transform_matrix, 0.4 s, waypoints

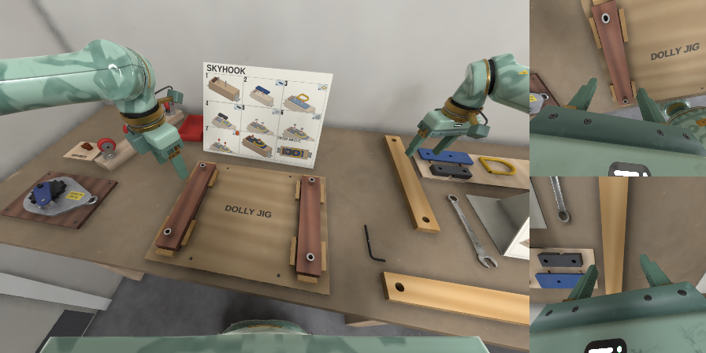R 556 -469 118, 0 0 -100, -8 100 0, 75. L 450 221 168, 0 0 -100, -59 -81 0, 71. Base. Head 0 50. Camera 137 0 501, 64 0 -77, 0 -100 0
right matrix: -0.997 -0.075 0.002 0.556 -0.075 0.997 0.003 -0.469 -0.002 0.003 -1.000 0.118; gripper: 0.075
left matrix: 0.806 -0.592 0.003 0.450 -0.592 -0.806 -0.001 0.221 0.002 -0.001 -1.000 0.168; gripper: 0.071
base: 0.000 0.000 0.000
head: -0.001 0.872

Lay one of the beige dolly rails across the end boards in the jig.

right matrix: -0.985 0.173 0.009 0.563 0.173 0.985 -0.004 -0.482 -0.009 -0.003 -1.000 0.052
left matrix: 0.806 -0.592 0.002 0.450 -0.592 -0.806 -0.001 0.221 0.002 -0.001 -1.000 0.168
